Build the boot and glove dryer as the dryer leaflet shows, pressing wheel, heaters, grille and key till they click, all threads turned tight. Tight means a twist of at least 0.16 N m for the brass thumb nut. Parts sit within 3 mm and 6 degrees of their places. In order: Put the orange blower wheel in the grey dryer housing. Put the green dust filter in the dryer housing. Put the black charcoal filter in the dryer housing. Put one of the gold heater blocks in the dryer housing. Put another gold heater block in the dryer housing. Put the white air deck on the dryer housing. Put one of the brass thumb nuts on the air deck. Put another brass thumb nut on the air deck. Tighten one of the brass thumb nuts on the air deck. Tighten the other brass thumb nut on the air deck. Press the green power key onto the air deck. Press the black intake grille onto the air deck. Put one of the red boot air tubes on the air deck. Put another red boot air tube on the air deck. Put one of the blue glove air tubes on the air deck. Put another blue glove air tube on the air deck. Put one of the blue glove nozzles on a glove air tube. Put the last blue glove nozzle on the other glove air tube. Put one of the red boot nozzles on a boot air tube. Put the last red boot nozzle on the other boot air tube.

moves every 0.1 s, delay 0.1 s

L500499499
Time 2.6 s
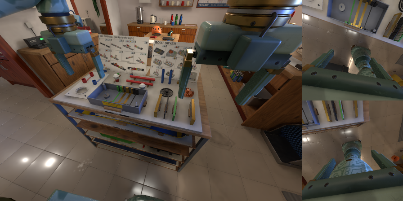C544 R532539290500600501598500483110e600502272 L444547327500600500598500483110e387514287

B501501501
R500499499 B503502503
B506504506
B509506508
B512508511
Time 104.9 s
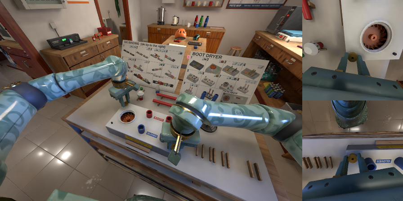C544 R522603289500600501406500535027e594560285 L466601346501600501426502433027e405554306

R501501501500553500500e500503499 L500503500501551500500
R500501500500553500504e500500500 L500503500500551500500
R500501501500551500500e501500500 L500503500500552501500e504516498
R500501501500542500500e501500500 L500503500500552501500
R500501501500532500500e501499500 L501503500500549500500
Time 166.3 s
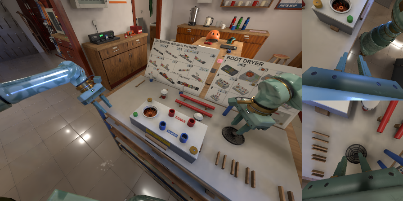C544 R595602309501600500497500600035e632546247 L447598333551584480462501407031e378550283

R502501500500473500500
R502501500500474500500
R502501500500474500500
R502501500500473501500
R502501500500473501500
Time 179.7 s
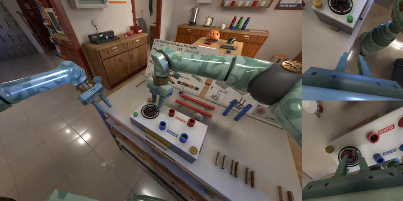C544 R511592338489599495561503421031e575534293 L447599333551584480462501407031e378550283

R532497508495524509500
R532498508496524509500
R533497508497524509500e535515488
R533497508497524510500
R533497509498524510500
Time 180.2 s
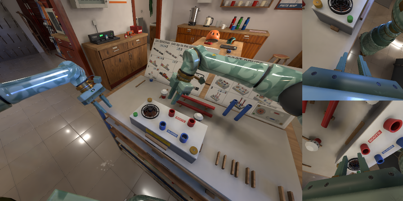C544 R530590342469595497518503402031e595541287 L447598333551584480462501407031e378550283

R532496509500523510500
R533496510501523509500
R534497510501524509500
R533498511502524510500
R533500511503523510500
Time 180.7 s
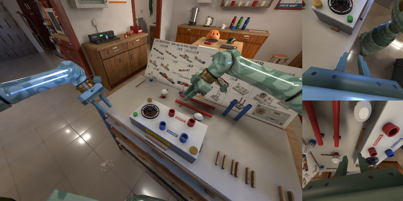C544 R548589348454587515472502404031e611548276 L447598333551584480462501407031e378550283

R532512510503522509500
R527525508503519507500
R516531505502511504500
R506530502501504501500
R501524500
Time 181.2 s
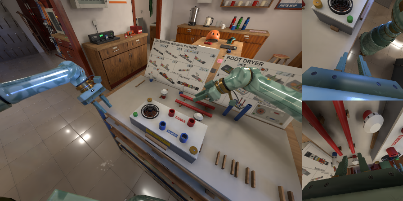C544 R561600353451580534443500418031e618558267 L447598333551584480462501407031e378550283

R499517500
R499509499
R500502499
hold
hold
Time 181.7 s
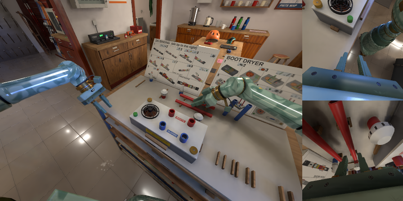C544 R562606353451580535443501418031e617560267 L447598333551584480462501407031e378550283

R499505500500500501505
R499511500
R499516500500501500500
R499518500
R500516500
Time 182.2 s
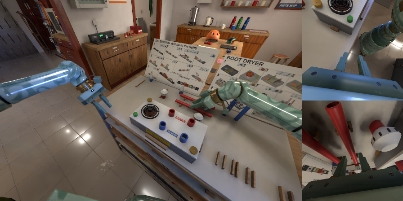C544 R561613353451580535442500418036e616564267 L447598333551584480462501407031e378550283

R500513500
R500510500
R500508499
R500504499
hold
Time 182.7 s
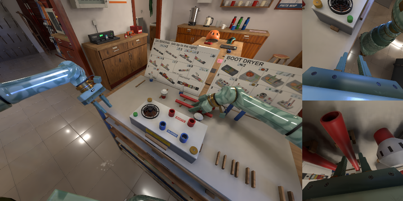C544 R561618353451580535442500418036e615566267 L447598333551584480462501407031e378550283

hold
R500500500500500500465
hold
hold
hold
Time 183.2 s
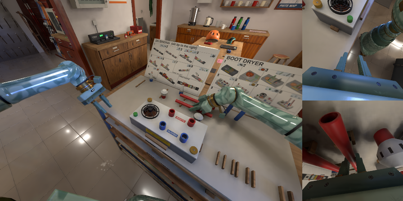C544 R561618353451580535442500418019e615566267 L447598333551584480462501407031e378550283

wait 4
R500498500
R500492500
R500484500
R500474499
R500465499
R500456499
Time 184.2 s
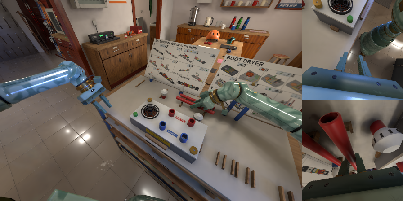C544 R561607353451580535442501418019e617561267 L447598333551584480462501407031e378550283

R499450499
R498447498500498499500
R497448497499496497500
R493456493497491491500
R488467490495485486500
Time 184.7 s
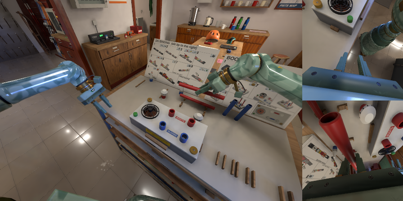C544 R559580351454584530448503414019e617546271 L447598333551584480462501407031e378550283

R486480488493482483500
R486490487493482482500
R487494488495482482500
R487496488496482482500
R487496488496482481500
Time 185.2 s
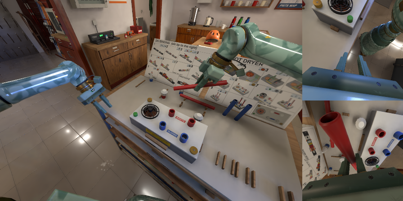C544 R552574345479597509482505402019e604530281 L447598333551584480462501407031e378550283

R488496489498482481500
R488496490500482481500
R488495490501482481500
R488495491502482482500
R488495492503482482500
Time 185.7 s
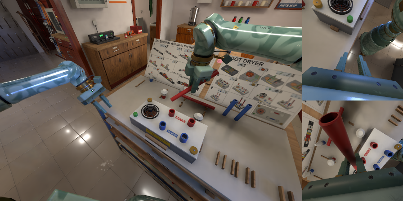C544 R545571340513599507518505402019e590517285 L447598333551584480462501407031e378550283

R487494492505482482500
R487493492506482482500
R487493493508482483500
R486493494509483484500
R486493494510483484500
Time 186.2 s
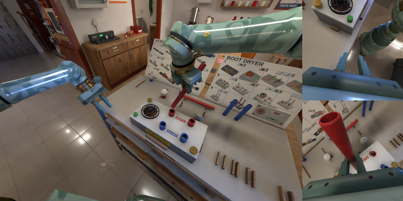C544 R538568336540587529552505415019e578507285 L447598333551584480462501407031e378550283

R485493494511482485500
R485493494511482486500
R486494494511483487500
R487496495509485489500
R489499496507489491500
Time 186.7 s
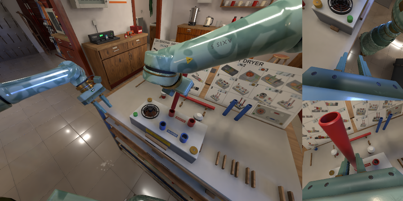C544 R530565333546566559578502437019e568499282 L447598333551584480462501407031e378550283

R493504498505493494500
R497508499503496497500
R499505499e499505503
hold
hold
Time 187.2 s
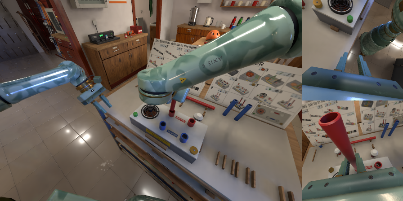C544 R528567332545560566582500443019e565499283 L447598333551584480462501407031e378550283

hold
R500501499
R501503500
R501505500
R501505500501500499500
R501505500
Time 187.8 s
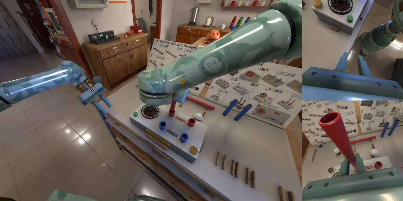C544 R528569333545560566582501443019e565500284 L447598333551584480462501407031e378550283

R501505500
R500505500
R500505499
R500505499
R500505499
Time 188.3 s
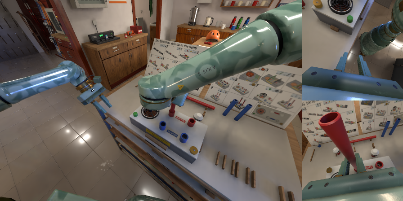C544 R528572333546559566582500443019e564502285 L447598333551584480462501407031e378550283

R501505500
R501505500
R500505499
R500505499
R500505499
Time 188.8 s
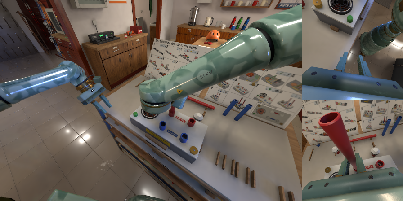C544 R528575333546559567582500443019e563504286 L447598333551584480462501407031e378550283

R500505500
R500505500
R500505499
R500505499
R500504499
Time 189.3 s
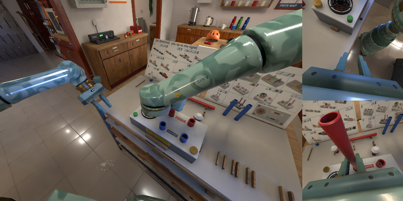C544 R528578333546559567582500443019e563506287 L447598333551584480462501407031e378550283

hold
hold
R500500500500500500500
hold
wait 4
R500499500499500501515
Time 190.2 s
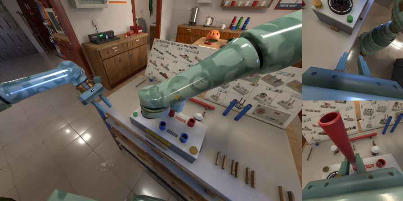C544 R528578333546559567582500443019e562505287 L447598333551584480462501407031e378550283

hold
R501499500500500500500
hold
hold
R499499499
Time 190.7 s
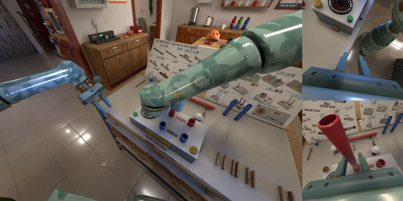C544 R528578333546559566582500443034e563505286 L447598333551584480462501407031e378550283

R496496495
R494491490
R492481486
R491470486
R493459489
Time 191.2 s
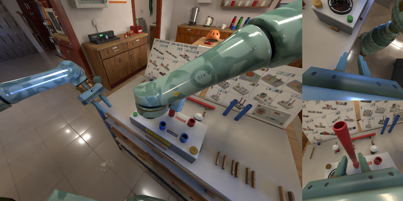C544 R525570328545559567582500443034e561499283 L447598333551584480462501407031e378550283

R497451494
R499448497e508475480
R500447499e508477480
R501447500500501500500e507478479
R504452502498503502500
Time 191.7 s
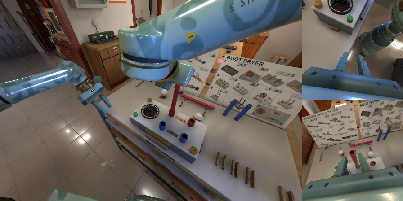C544 R524541326546560566582500443034e565485272 L447598333551584480462501407031e378550283

R512472506494509507500
R519495511490515512500
R522515514488518514500
R522528514488519514500
R521533513489519514500
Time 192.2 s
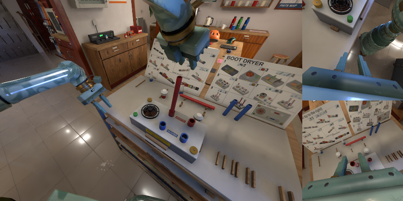C544 R533541332545580540563504422034e572490275 L447598333551584480462501407031e378550283

R520533512490518515500
R520534513491518516500
R521534514492518517500
R520533515493518518500
R518532515495518518500
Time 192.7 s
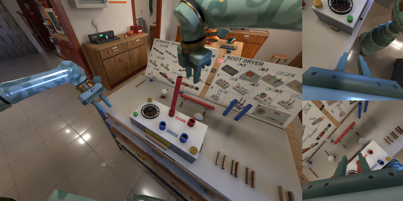C544 R546562341523597510527503404034e583507283 L447598333551584480462501407031e378550283

R518531515497518518500
R518530515498518519500
R518531516499518519500
R519531518500518519500
R519530519502518519500
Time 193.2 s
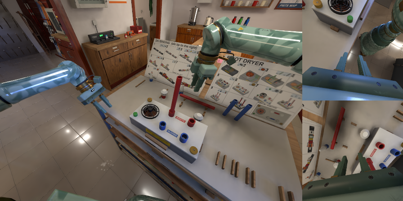C544 R555578349492600504494503400034e596526285 L447598333551584480462501407031e378550283

R519530519503518519500
R519529519505518518500
R519528520507518518500
R518527521507518518500
R518526521507517517500
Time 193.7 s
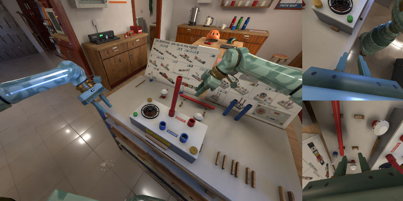C544 R566595360462590520459503409034e607546279 L447598333551584480462501407031e378550283

R516524518507515514500
R513521514505512511500
R508517508504507507500
R503513504502503503500
R500506501501501501500
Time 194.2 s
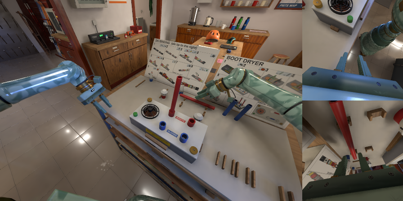C544 R572606367451580535443501418034e609557276 L447598333551584480462501407031e378550283

R499501500
hold
hold
R499505499
R498511499
R498515499
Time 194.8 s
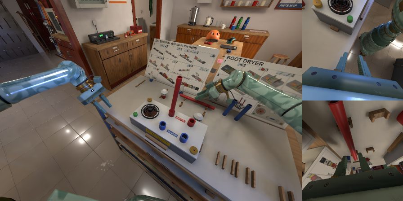C544 R572608367451580535443501418034e609559276 L447598333551584480462501407031e378550283

R499517500
R500516500500501500500
R500511499
R501509499
R501508500
